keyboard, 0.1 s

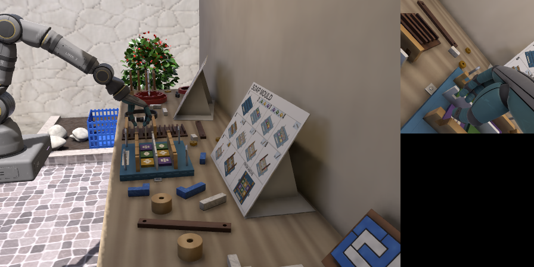R -221 381 1259, 3 100 -1, 98 -3 20, 20, tips 13 23 105, 18 55 105, 4 56 105. Base. Camera 490, 0 32 95, 100 0 0

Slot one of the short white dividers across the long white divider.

> a1 w22 x1
